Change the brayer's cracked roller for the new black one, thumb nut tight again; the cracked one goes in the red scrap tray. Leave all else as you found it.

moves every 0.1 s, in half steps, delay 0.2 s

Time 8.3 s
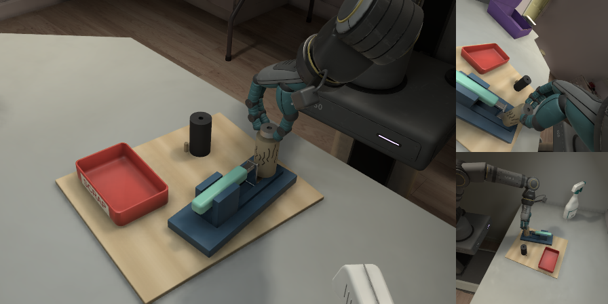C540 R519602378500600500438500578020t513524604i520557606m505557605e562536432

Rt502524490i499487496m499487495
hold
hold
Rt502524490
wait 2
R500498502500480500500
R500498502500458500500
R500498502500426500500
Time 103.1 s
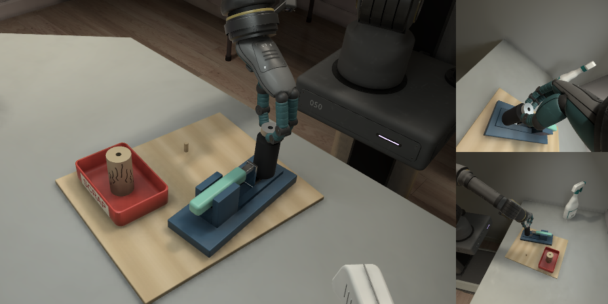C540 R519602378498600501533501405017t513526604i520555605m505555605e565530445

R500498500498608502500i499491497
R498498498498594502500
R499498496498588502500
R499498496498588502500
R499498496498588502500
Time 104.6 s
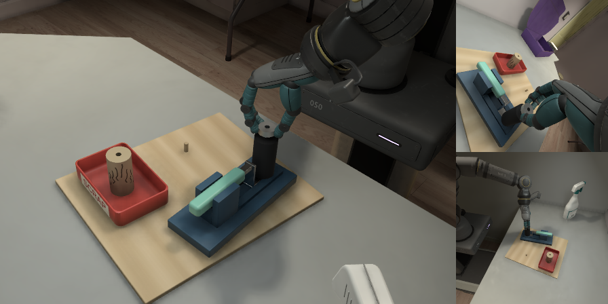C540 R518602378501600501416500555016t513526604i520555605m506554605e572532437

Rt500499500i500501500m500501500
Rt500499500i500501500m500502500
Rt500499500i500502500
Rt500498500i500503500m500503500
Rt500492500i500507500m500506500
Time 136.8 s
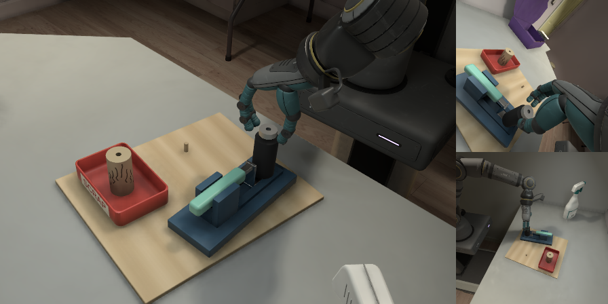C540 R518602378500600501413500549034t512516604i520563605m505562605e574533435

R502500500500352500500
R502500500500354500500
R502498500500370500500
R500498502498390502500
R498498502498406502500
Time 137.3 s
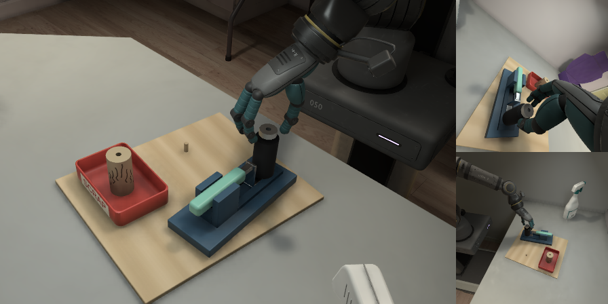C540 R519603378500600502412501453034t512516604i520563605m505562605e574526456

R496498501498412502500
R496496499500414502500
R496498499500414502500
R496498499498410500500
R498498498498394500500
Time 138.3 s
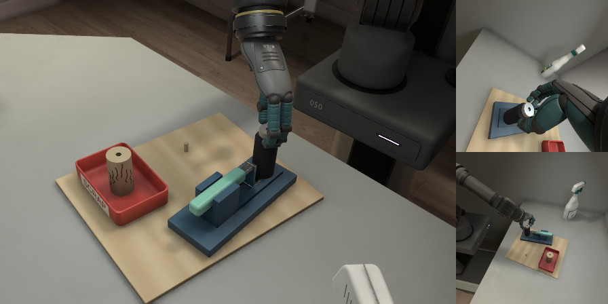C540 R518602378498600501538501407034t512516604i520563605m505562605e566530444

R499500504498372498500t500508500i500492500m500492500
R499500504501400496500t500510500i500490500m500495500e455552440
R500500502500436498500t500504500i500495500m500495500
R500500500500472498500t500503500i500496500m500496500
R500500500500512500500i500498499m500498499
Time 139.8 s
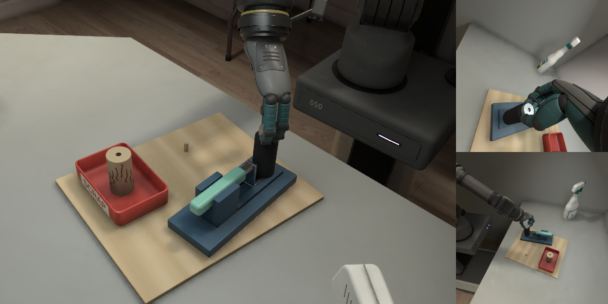C540 R518603378499600502487502401016t512525604i521553605m505554605e571527454

R498498498498586502500
R498498498498584502500
R498498498500584502500
R498500498500588502500
R496498497500606502500
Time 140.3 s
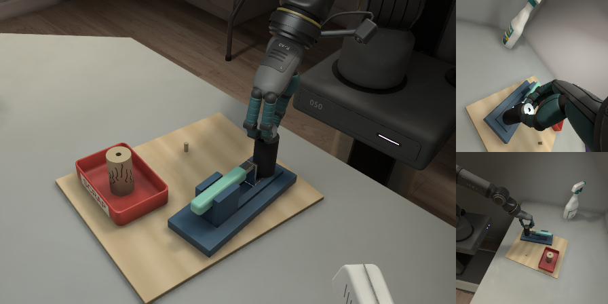C540 R519603378500600501436501423016t512525604i521553605m506554604e574526460

R494498497499626504500
R494498497499642504500
R494498499499650504500
R496498499499650504500t503516495m499493498e499542380
R498500500500646502500
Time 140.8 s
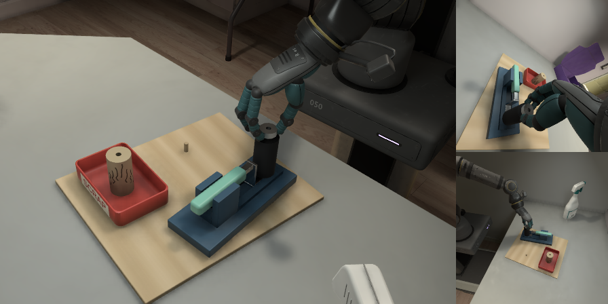C540 R518603378501600502400501492016t512525604i521553605m506554604e574527451

R500500500500628502500
R500500500500602500500t502512496i498494498m500495498
R500500500500564500500t501504499i499498499m500498499
Rt500499500i500501500m500501500
Rt500499500m500501500
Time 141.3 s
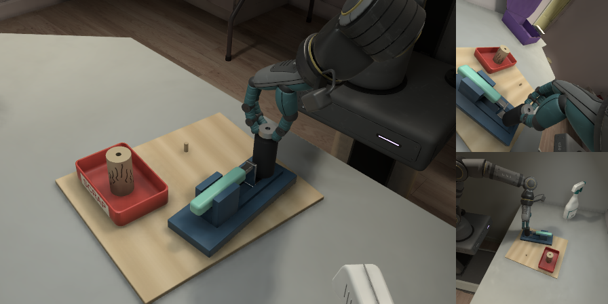C540 R518603378501600501434500575017t513525604i520554605m505554605e572537428

R498500502t500499500i500501500m500502500
Rt500498500i500502500m500503500
Rt500494500i500506500m500506500
Rt500492500i500507500m501506500
Rt500495500
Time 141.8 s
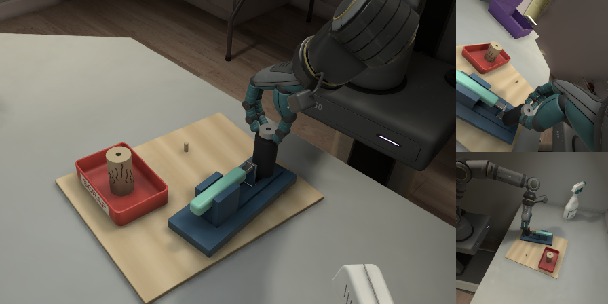C540 R518603378501600501437500578024t512521604i521557605m505558605e572538427

hold
Ri499501500m500501500
Rm500501500
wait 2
R500498500500478500500
R500498500500452500500
R500498500500414500500
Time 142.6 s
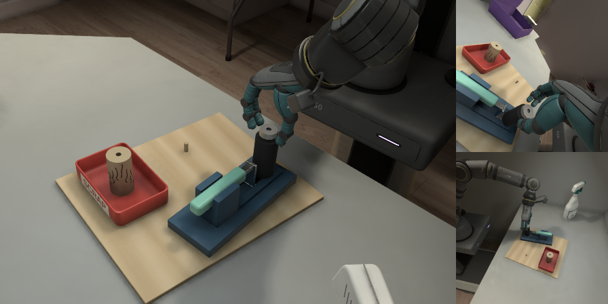C540 R518603378501600501437500578034t512516604i520563605m505563605e572537427

R498498500500384500500
R500500500500362500500
R500500500500354500500
R502500500500352500500
R502498500500354500500
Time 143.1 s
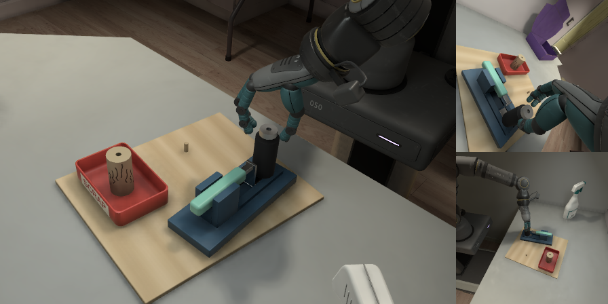C540 R518603378501600501405500531034t512516604i520563605m505563605e574531440

R502498500500370500500
R500496500498390502500
R498498500498406502500
R496498501498414502500
R496498501500414502500
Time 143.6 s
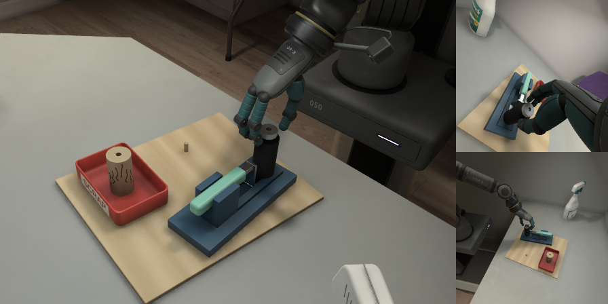C540 R519603378500600502420501440034t512516604i520563605m505563605e574526458

R496498499500414502500
R496498497498410500500
R498496498498394500500
R499496496496374499500
R499496496496358499500
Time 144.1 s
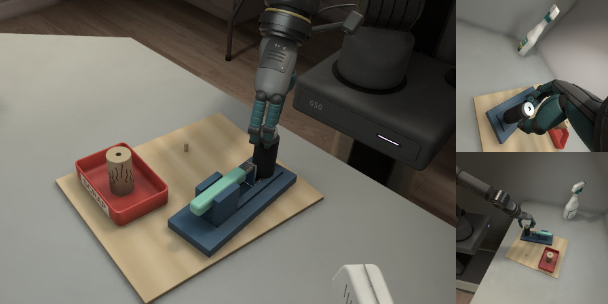C540 R519603379499600502467502406034t512516604i520563605m505563605e573526458

R499496496496352499500
R498498498496350499500
R500500500498354498500t500502500i500498500m500498500e430562402
R500500502499372496500t500508500i500493500m500492500
R500500502501400496500t500504500i500496500m500496500
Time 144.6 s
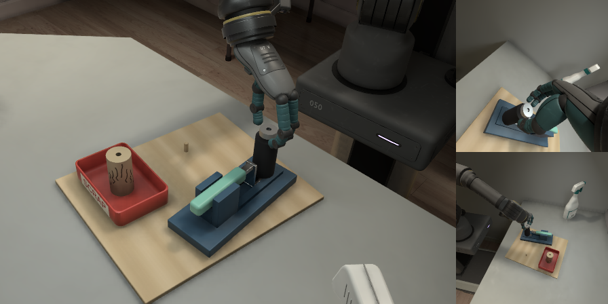C540 R518602378498600500556501417034t512516604i520563605m505563605e563532440

R500500502500436498500t501507499i500497500m500497499
Rt500500501i500499500m500498500
Rt500502500i500496500m500496500
R500500502500500500500t500502500i500496500
R500500500500522500500t500504500i500496500m500496500
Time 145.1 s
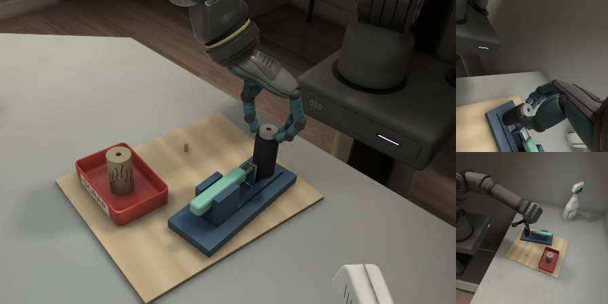C540 R518602378500600499595500469022t513522604i520557605m505557605e554541429

R500498500500548500500t500501500i500499500m500499500
R500498500500582500500t501511497i499495498m500495498
R500498500500610500500t502521493i499491497m499491496
R500500500500630500500t503525490i498488496m499488495
R500498502498638500500
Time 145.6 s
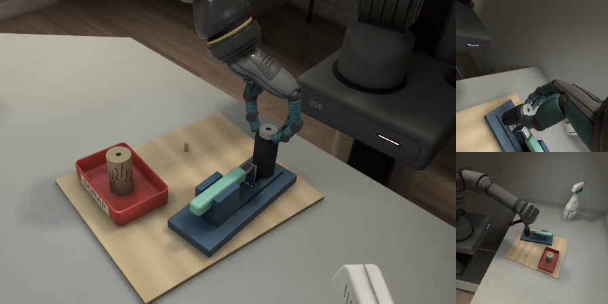C540 R518602378499600499587500451018t512523604i520554605m506554605e557538432

R500498502498636500500t504524491i498486496m500488495
R498498502498626500500i498486495
R498498500498606500500
R498500500500588500500t503523491i498487495m499490495
R498500500500574502500t503521492i499489496m499491496
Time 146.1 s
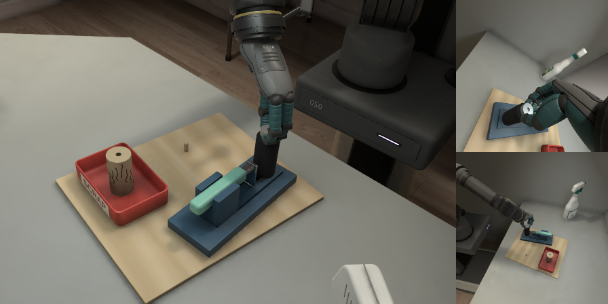C540 R519603378499600500506501400015t512525604i520554605m506552605e570527452

R498500500500568502500t503520493
R498498498500566502500i498490497
R498498498498566500500t503519493m500492497
R498500498498566500500
R498498498498564500500
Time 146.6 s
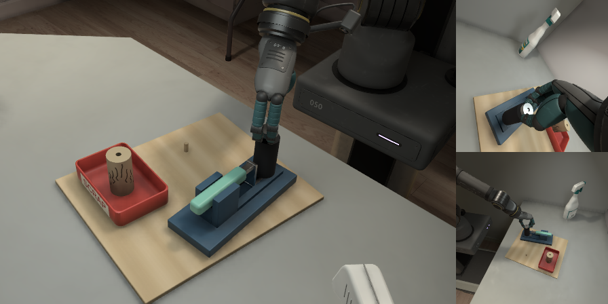C540 R519603378499600501460501408015t512525604i521553605m505552605e573526459

R496498499498548500500t505518494m499491496
hold
Rt508518494i499492497
hold
R498500500t509518494
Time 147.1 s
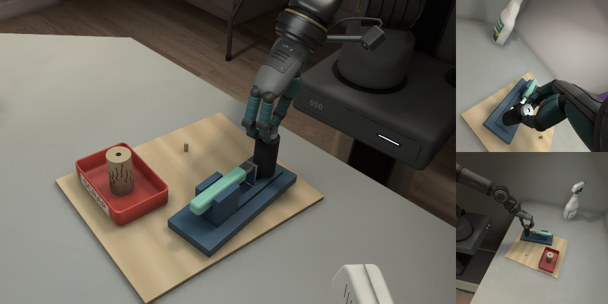C540 R519603378499600501429500429015t508525604i520552605m506553605e574526460

Rt510518494i498493498
hold
R498500500500504500500t511526490i498489496m499487494
R498500500500512500500t511527488i498487495
R498500500500524500500t511528488m499486493
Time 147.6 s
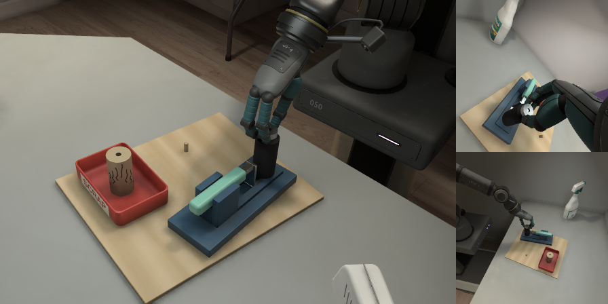C540 R519603378499600501429500430016t509525604i520553605m506553605e574526459

R498500500502536500500i497487495
R498498500500540500500
R498498500500538500500
R496498501500530500500t513528488m499485493
hold
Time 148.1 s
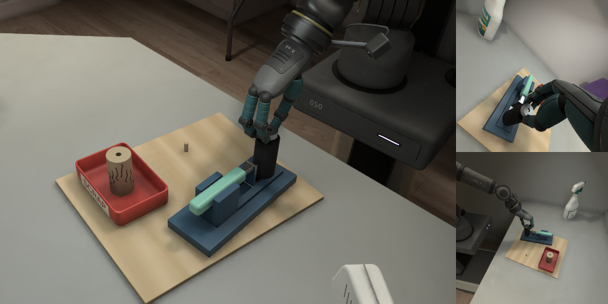C540 R519603378500600501417500444015t509525604i521551604m506554605e574526458

hold
Rt514528488
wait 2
Rt508515496i498494498m499492497
Rt499500500i500499500m500499500
Rt500499500i500501500m500501500
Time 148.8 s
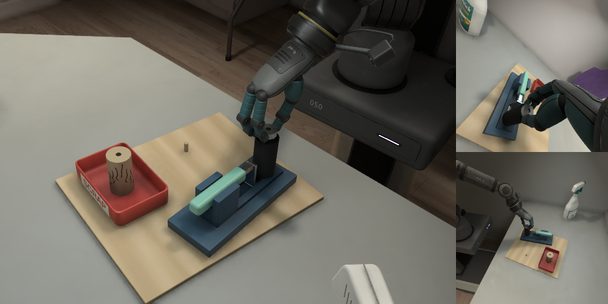C540 R519603378500600501412500452015t509525604i521551604m506554605e574526457

Rt502499500i500502500m500501500
Rt502499500i500503500m500502500
Rt502498500i500503500m500502500
Rt503491500i500510500m500508499
Rt503492500i500513500m499507499
R500500500t503494501i499508501m499505500
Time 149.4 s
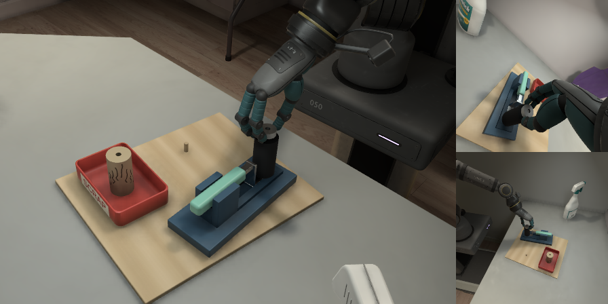C540 R518602378500600501412500452021t508522604i521554605m506557606e574526457

Rt502498500
Ri499499500
hold
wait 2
R498488500t501494500i500506500m500505500
R498472500496498499500t501489500i500512500m500511500
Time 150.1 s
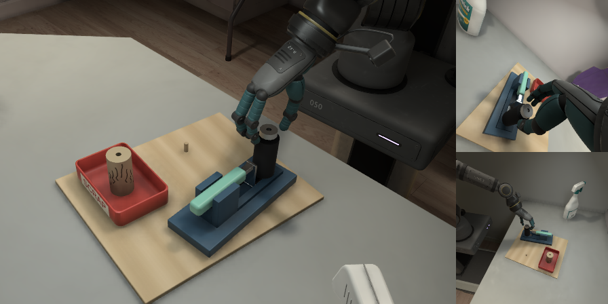C540 R519603378500600501412500452037t512514604i520563605m506564605e574526457

R497450504487496492500t500485500i500516500m500515500
R499432508474492484500t500488500
R502422514465490478500
R507420521461488476500e501504587
R513422530459488475500m500501500
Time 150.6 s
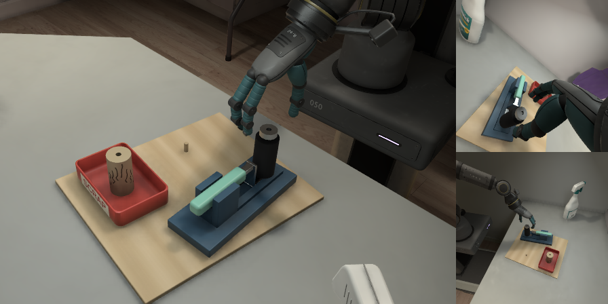C540 R519596378503600495413500451065t513501604i520579605m506578606e575526461

R518428537461488476500
R518442537467490479500
R515458531475492482500
R509476518
R505488509
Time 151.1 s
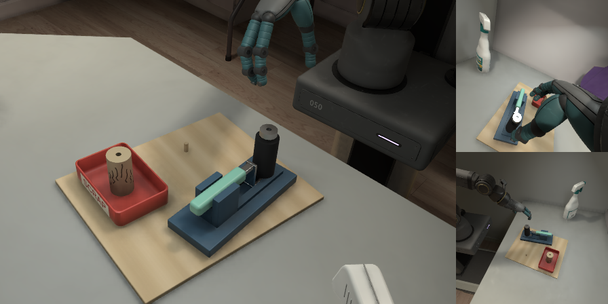C540 R522580384521592468417500444070t513498604i520580605m506580605e574528482

R500496502496498497500
hold
hold
hold
hold
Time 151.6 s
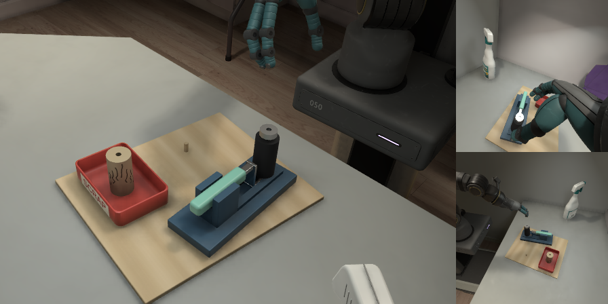C540 R523578385525590464419500442070t513498604i520580605m506580605e574529485

hold
hold
hold
hold
hold
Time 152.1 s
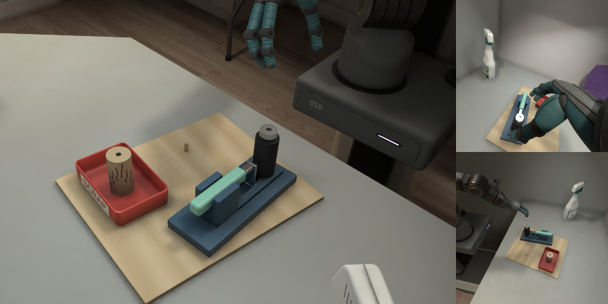C540 R523578385526590464419500442070t513498604i520580605m506580605e574529485

hold
hold
hold
hold
hold
